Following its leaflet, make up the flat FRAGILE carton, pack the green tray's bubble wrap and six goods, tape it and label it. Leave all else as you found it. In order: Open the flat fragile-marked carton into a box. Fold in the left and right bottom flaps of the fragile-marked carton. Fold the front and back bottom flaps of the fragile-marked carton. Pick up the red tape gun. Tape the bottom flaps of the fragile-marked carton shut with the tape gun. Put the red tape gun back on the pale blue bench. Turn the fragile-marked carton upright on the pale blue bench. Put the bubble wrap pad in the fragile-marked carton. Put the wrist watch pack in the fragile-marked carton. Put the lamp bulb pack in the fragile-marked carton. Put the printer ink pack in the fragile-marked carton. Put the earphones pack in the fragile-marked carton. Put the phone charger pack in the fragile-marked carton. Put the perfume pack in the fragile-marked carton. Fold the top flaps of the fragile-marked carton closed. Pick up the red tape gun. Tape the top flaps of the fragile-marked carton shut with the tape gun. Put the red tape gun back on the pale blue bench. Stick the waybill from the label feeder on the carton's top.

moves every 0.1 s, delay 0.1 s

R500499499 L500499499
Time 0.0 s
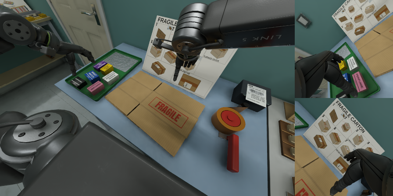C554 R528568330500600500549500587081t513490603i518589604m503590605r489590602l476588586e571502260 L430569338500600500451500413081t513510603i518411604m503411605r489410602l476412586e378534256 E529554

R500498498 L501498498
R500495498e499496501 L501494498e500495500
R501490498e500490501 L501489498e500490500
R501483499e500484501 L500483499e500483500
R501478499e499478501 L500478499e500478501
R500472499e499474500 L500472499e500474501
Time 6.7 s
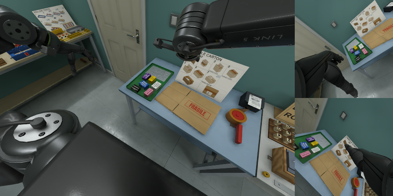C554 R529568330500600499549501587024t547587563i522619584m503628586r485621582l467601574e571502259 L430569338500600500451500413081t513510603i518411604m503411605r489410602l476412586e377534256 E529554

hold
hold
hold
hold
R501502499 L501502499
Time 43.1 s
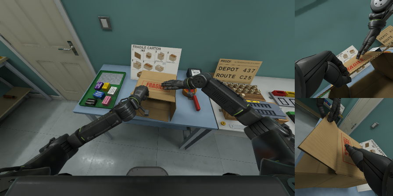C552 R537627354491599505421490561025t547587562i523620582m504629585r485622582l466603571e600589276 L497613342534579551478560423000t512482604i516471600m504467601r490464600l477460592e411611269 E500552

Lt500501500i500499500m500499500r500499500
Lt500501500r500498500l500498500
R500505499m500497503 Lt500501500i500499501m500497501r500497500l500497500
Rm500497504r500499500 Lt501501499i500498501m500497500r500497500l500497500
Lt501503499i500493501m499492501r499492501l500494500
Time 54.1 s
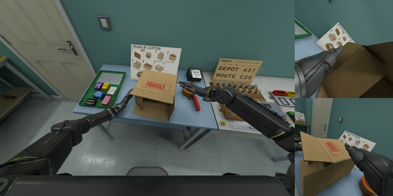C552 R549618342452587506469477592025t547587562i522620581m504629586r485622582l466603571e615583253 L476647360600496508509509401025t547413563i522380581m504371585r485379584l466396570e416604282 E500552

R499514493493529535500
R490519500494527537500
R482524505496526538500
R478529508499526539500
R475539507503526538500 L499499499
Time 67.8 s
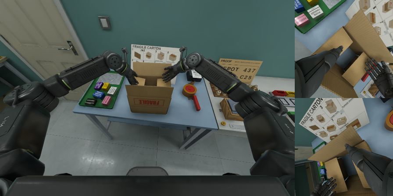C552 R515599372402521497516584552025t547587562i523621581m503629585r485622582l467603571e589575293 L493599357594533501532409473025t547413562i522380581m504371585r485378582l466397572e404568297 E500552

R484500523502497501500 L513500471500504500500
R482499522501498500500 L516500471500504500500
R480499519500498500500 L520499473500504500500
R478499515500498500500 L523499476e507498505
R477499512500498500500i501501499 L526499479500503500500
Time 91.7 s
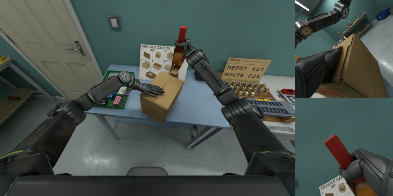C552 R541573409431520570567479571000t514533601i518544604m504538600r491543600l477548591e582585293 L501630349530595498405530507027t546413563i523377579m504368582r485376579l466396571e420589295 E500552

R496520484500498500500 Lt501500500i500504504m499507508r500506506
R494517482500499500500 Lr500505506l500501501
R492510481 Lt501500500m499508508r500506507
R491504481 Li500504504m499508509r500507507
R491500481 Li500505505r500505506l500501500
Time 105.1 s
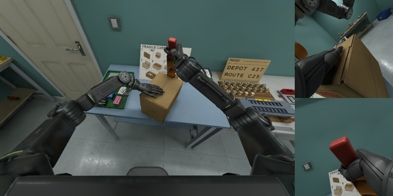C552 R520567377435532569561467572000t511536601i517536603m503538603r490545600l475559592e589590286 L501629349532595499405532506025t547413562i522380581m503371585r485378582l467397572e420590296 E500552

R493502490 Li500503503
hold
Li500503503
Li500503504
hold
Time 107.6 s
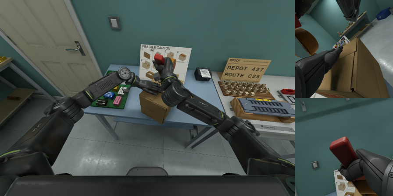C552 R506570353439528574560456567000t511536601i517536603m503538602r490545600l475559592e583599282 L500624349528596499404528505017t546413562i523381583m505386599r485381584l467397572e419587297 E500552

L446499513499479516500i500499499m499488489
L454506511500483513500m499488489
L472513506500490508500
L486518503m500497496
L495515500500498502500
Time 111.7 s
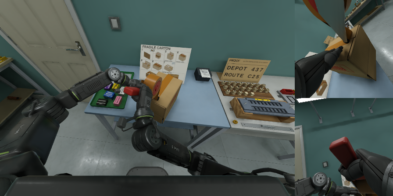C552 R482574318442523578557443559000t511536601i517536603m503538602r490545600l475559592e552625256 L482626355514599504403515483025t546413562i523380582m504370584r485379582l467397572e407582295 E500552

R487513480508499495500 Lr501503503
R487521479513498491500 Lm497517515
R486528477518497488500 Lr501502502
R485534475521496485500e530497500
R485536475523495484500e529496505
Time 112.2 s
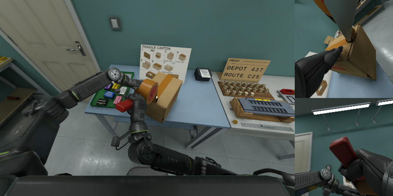C552 R476581310442516580548428549000t511536601i517536603m503538602r490545600l475559592e555626252 L483626355514599504403515483025t546413562i523380582m504370584r485379582l467397572e408582295 E500552

R485537475524494483500
R485535476523495483500 Lm497518516
R489525482517496488500 Li501502503
R494515490510497493500
Li501502502r501501502
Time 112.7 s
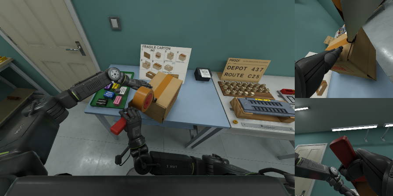C552 R470593300440505580529408527000t511536601i517536603m503537602r490544600l474556592e564624254 L482626355514599504403515483026t546413562i523379582m504370584r485379582l467397572e407582295 E500552

Lm497519517
hold
Lr501501501
Lr501501501
hold
R502500501t513533478r500499500l502496500 Li501501500
Li501501500r501500499
Li501501499r501500499
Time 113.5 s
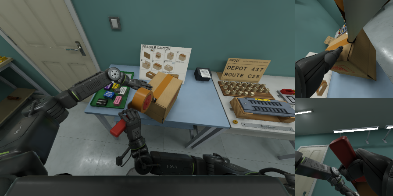C552 R470594300439504579527407525000t511536601i517536603m503537602r490543600l474555592e565624255 L483626355515599504403515483025t546413562i522381583m504371585r485379583l467397572e407582295 E500552

R501499501 Li501500498r501500499
Li501500497r501500498
Li502499497m498519515
Rl502495499 Li502498495m498519516r501500498
Li501498496
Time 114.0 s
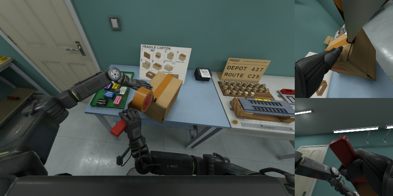C552 R470594300439504579527407525000t511536601i517536603m503537602r490543600l474555592e565624255 L482626355514599504403515483026t546413562i523379580m504370584r486379581l467397572e407582295 E500552

R501502500503499496500 Li499500500m498521517r500499497
R500505499508496491500 Li499499501r500501501
R500507498512494487500 Lm498521518r499499501
R500508497515492484500 Li499502503m498521518r499498500
R500509496517491483500i497475481l502499500 Lr499501502
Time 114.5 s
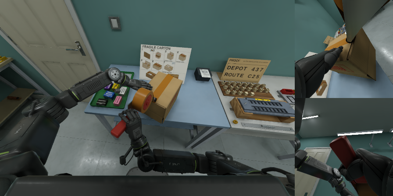C552 R470595300436503577518403518000t511536601i517536603m503537602r490543600l475552592e568622257 L482626355514599504403514483027t546413562i523377578m503370583r485377580l467397572e407582295 E500552

R500509496517491482500 Lr500502502
R500508497514492484500 Li500501502
Lm498522519
R500502499505497494500 Li500502502
Li500503503m499522519r500501502
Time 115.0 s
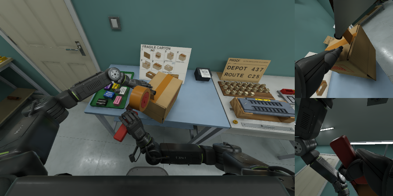C552 R469598298430503571499400502000t511536601i517535602m503537602r490543600l476552592e575617264 L482626355514599504403514483026t546413562i523378580m503370584r485378581l467397572e407582294 E500552

Rl499500500 Li500502502m499523519
R501500500502500499500
Lm499523519r500501500
Lm499524519r500501501
Rl501499500 Lr501500500
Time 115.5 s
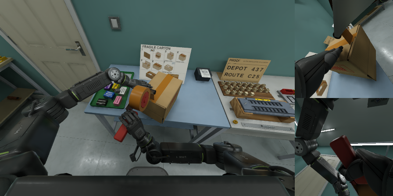C552 R469599298429502570497400500000t511536601i517535602m503537602r490543600l475552592e576617265 L483626355514599504403515483026t546413562i523379581m503370585r485378582l467397572e407582294 E500552

R497502496501502500500 Lr500501501
R492507489500506503500 Lm499524519
R489512483499509505500
R488516481499509506500
R491519484500507505500 Li499501501
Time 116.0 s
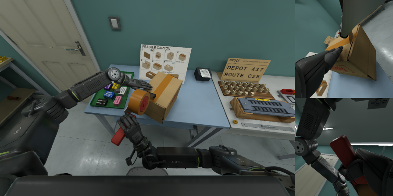C552 R467601295433500575501400501000t511536601i517535602m503537602r490543600l475552592e572619262 L482626355514599504403515483025t546413562i523379581m504371585r485378582l467397572e407582294 E500552

R494522489
R497522495 Lm499525520
R501518500501501499500
R503513504
R505507507
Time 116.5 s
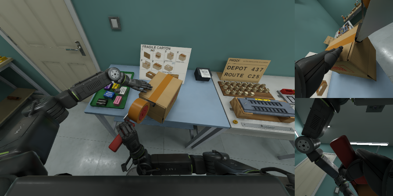C552 R465609292437497578506400501000t511536601i517535602m503537602r490543600l475552592e566623257 L483626355514599504403515483025t546413562i522380581m503371585r485378582l467397572e407582295 E500552

R505503508
R505501508
R505500507
Li501501502m501525520r501500500
R503499504 Lm502525520
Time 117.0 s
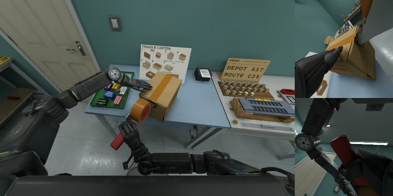C552 R466611294438498578506400502000t511536601i517535602m503537602r490543600l475551592e567623258 L483626355514599504403515482025t546413562i521380581m501371585r485379582l467397572e408582295 E500552

hold
Li501501501m503525519
hold
Li501502501
R502501502503498499500 Li502501500m503525519
R503505499505496499500 Lm504525519
R503509498507495498500 Li502500499
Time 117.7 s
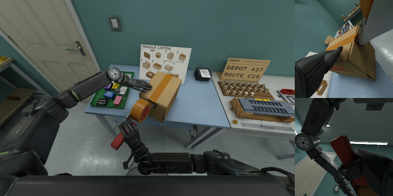C552 R466611294438498578506400502000t512536601i517535602m503537602r490543600l475550592e567623258 L483626355514599504403515482025t546413562i522380583m502371586r486378582l467397572e408582295 E500552

R504512498 Li501500499
R503515499 Li501500498
R503515501 Li501500498m504525519
R502515502502498499500 Li501499497
R502515502 Li501499496
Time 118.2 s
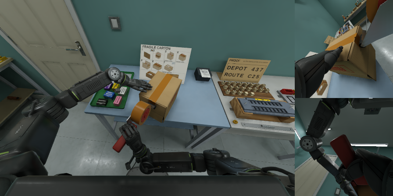C552 R467615293435494576506400497000t512536601i517536602m503537602r490543600l475550592e567622259 L483626355514599504403515482025t546413562i523380583m503371586r486378582l467397572e408582295 E500552

R502513503e498501497 Li501498495
Re499501497 Li501498495
Li499500501r499500500
Li499502504
Li499502503
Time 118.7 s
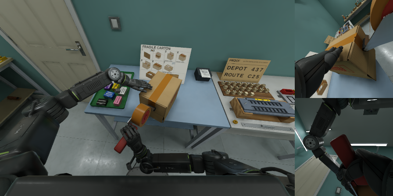C552 R467620293435493575506400497000t512536601i517536603m503537602r490543600l475550592e566623258 L483626355514599504403515482026t546413562i524378578m503371585r486378582l467397572e408582295 E500552

Lm504525519
hold
R500492498501498500500t512532479l502497499
R496480492500498503500
R496460493496498506500
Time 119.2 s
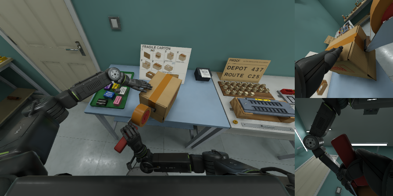C552 R467620293434493575506400497000t511536601i517535602m503537602r490543600l475550592e566623257 L483626355514599504403515482025t546413562i523380581m504371585r485378582l467397572e407582294 E500552

R500440500491499508500
R505424508486499509500
R509416512484499509500
R510412514483499510500 L500504497m503526519
R511411514483500510500e481506494 L500494497
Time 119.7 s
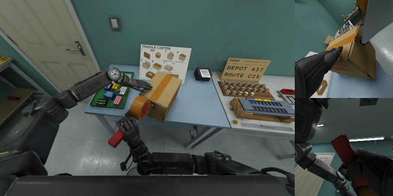C552 R467597294434497575517402511000t511536601i517535602m503537602r490543600l476548591e567623256 L483626355514599504403515482025t546413562i523380581m504371585r485378582l467397572e407582294 E500552

R512416515484500509500e474506499 L500482498i500500501
R514426518486500506500e472503507 L498471497m503524517
R516448523489498499500e487496517 L486466492499499503500
R520474529494497491500e512488525 L467466482499497501500m500508505
R526502534499496483500e544479528 L449467473500495499500m498487492
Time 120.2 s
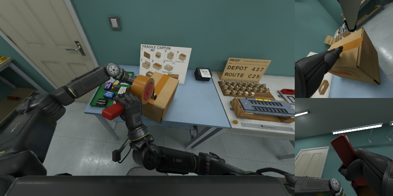C552 R472567301433507574527410533000t511536601i517535602m503537602r490543600l476548591e559624256 L481618354511599503402512482014t546413562i523380582m507394603r485378582l467397572e405577294 E500552

R533526539503495476500e570468525 L437470466500494498500m497478485
R542540540504493471500e587456518 L432471463500494497500m497481485
R551545538503491469500l500501501e594444509 L430472462500494497500
R561544533500489469500l501500500e595432500 L429472462500493497500m499496496
R570540526497487469500e590423489 L428473462500493497500
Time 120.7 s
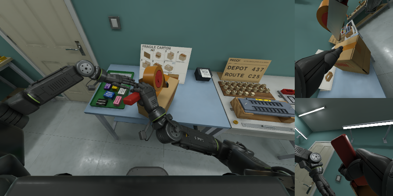C552 R482574314432525569501406534000t511536601i517535602m503537602r490543600l476548591e585612264 L461608344513599504404514475024t547413562i523380582m504374589r485378582l467397572e384571278 E500552

R576536521495486469500e580418480 L440477468500494498500
R579534518494485469500e565420474 L462485478m500499498
R580533517494485469500e549428473 L482492489499499499500
R581533517493485469500e535439475
R581533517493484470500e524450481 Lm500499498
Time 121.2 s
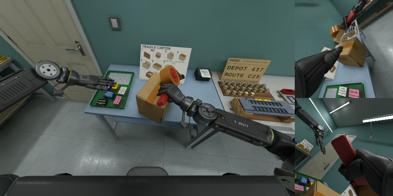C552 R513593325438559552452419534000t511537601i517535602m503537602r490543600l477549591e615583257 L437599332516598506407518467025t546413562i523380582m503372587r485378582l467397572e372563260 E500552

R580535517493484469500e515462489 Lm500499499
R580536516493485469500e508473497 Lm500498497
R579535515493485469500e503483504
R579535515493484469500e499492510
R578535516493484469500e495499517
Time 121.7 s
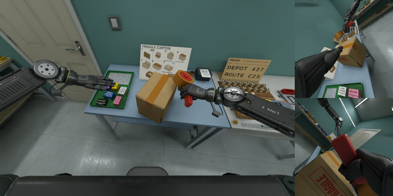C552 R544608331457584533418449526000t511537601i517535602m503537602r490543600l478550591e622568251 L436598332517598505407518467024t546413562i523380582m503372588r485378582l467397572e372563259 E500552

R577536517494484469500e492504523 Lm500498497
R576536516494484468500e489507528
R575536516494484468500e487507531
R575537515493484468500 Lm500498497
R562530513495487474500t512531480i497476482
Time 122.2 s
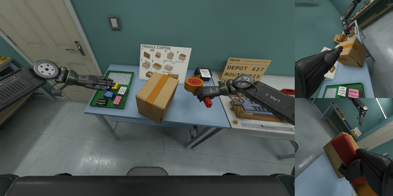C552 R573621337486597519402484511000t511537601i517535602m503537602r490543600l478551592e619569259 L436599332517598505407518467024t546413562i523380582m503373588r485378582l467397572e372563259 E500552

R539519508497491483500
hold
hold
hold
hold
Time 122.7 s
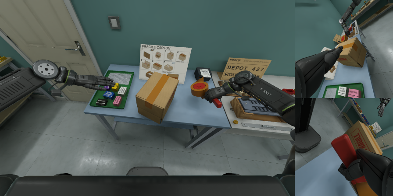C552 R593631340511599511401511497000t511537601i517535602m503537602r490543600l478551592e615570266 L436598332517598505407518467024t546413562i523380582m503373589r485378582l467397572e372563258 E500552

hold
hold
hold
R498498498
R497498498502500501500
hold
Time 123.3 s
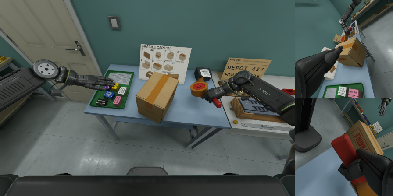C552 R593631341511599511401512497000t511537601i517535602m503537602r490543600l478551592e615570267 L436598332517598505407518467024t546413562i523380582m503373589r485378582l467397572e372563259 E500552

hold
hold
hold
B507495500
R500498498 B518486500
B530477501
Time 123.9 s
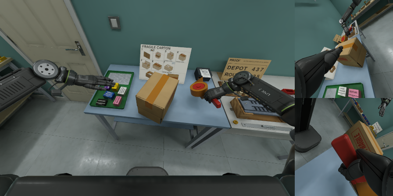C552 R593631341511599512401511497000t511537601i517535602m503537602r490543600l478551592e616570268 L436598332517598505407518467024t546413562i523380582m503373589r485378582l467397572e372563260 E500552

B537472501
B538472500
Rt512530481l498496499 B532476500
B521484500
hold
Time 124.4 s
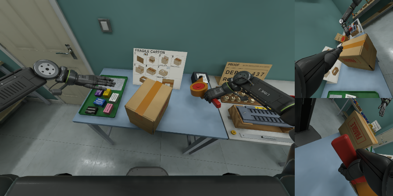C553 R592632340510599511401511497000t511537601i517535602m503537602r490543600l478551592e613570264 L436599331516599504407517467024t546413562i523380582m503373589r485378582l467397572e370562256 E500552

hold
hold
hold
hold
hold
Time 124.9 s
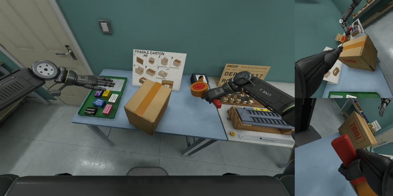C552 R593630340511599512401511497000t511537601i517535602m503537602r490543600l477551592e616570268 L436598332517598506407518467024t546413562i523380582m503373588r485378582l467397572e373563260 E500552

hold
hold
hold
hold
R499498500
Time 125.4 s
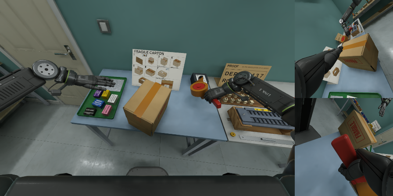C552 R593631340511599511401511497000t511537601i517535602m503537602r490543600l477551592e615570266 L436598332517598505407517467024t546413562i523380582m503373588r485378582l467397572e371562258 E500552

L500500500
hold
R499498498l500495499
R498517498505505507500
R497545499510512516500
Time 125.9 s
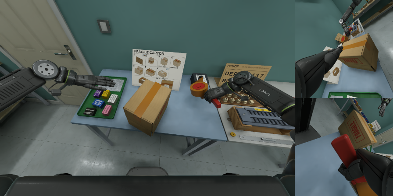C552 R593631340511599511401511497000t511537601i517535602m503537602r490543600l477551592e615570266 L436598332517598505407517467024t546413562i523380582m503373588r485378582l467397572e372563258 E500552

R498567500514517522500
R499576501516520524500
R501567499513517518500
R501551498509511511500
R501537497
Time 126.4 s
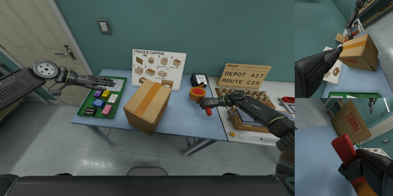C552 R591654342489596525402485516000t511537601i517535602m503537602r490543600l478551592e611583263 L436598332517598505407518467024t546413562i523380582m503373588r485378582l467397572e372563259 E500552

R500529498502503501500t511527484i497479485l500496499
R499520498501501500500t505513495i498489494m501498499l500498500 L499500499m500498497
Rt500499500i500501500m500501500l500501500
Rr500501500
R500500498t500499500i500501499m500501499r500503500l500501500
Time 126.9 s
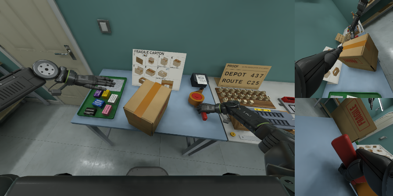C552 R591666341486595528404480520000t511536601i518537603m503538603r490543600l478551592e606591265 L436598332517598505407518467024t546413562i523380582m503373588r485378582l467397572e372563259 E500552

Rt501499500i500501499m499502499r500503500l500502500
Rt501497501i500503500m499503500r500504500l500503500
Rt502486503i501516502m499514502r499511502l500506500
Rt503475503i501526502m500519503r499515502l499513499
Rt503471501i499527501m500518502r499517502l500513500
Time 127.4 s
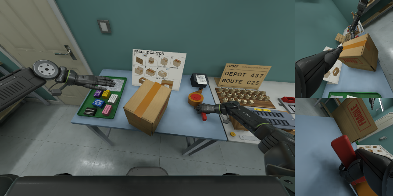C552 R591666342487595529404480520002t511530602i518543603m502544603r489549600l478556592e606591265 L436598332517598505407518467024t546413562i523380582m503373588r485378582l467397572e372563259 E500552

Rt502477500i499514501m501515501r501512501l499509500
Rt502482498m501509500l500503500
R501501499t503488498
R501487499t502492499i500499500m501501500
R501467499t502497500
